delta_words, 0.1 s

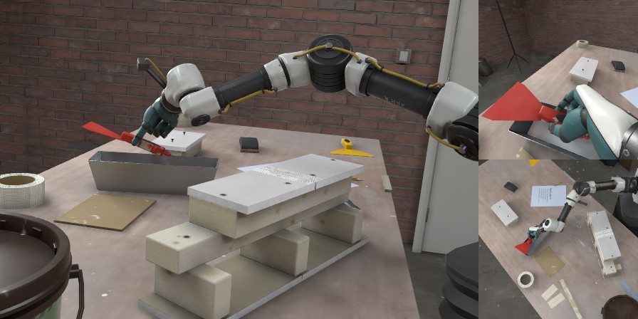R -230 287 1297, -56 83 -1, 0 1 100, 13, tips 16 26 124, 15 62 125, 7 45 63, -10 43 56, -22 42 51. Camera 416, 2 24 97, 100 -6 0

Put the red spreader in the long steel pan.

R down 24 tipleft 2 close 13t504532488i506471486m500500500r500500500l501499501
